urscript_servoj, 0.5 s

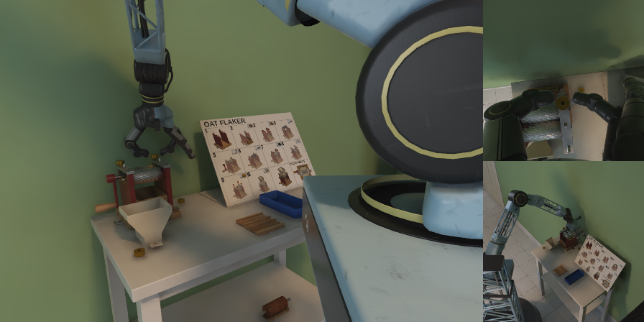R joints 27 44 -33 94 37 29 73, 579 -639 972, 20 -34 -92, -87 -49 0, 31, tips 0 -28 157, 30 111 167, 0 26 160, -30 111 167. Torso joints 506. Base. Camera 216 295 1155, 9 -97 -22, -100 -9 -4
servoj([0.4722, 0.7593, -0.5703, 1.6348, 0.6489, 0.4987, 1.2758])
rq_move(203)
set_thumb([0.000, -0.028, 0.157])
set_index([0.030, 0.111, 0.167])
set_middle([0.000, 0.026, 0.160])
set_ring([-0.030, 0.111, 0.167])
set_torso([0.506])
set_base([0.000, 0.000, 0.0000])

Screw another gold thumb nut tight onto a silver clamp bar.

servoj([0.4559, 0.7642, -0.5713, 1.6277, 0.6496, 0.4960, 1.2908])
rq_move(202)
set_thumb([0.000, -0.029, 0.158])
set_index([0.030, 0.126, 0.156])
set_middle([0.000, 0.027, 0.160])
set_ring([-0.030, 0.124, 0.157])
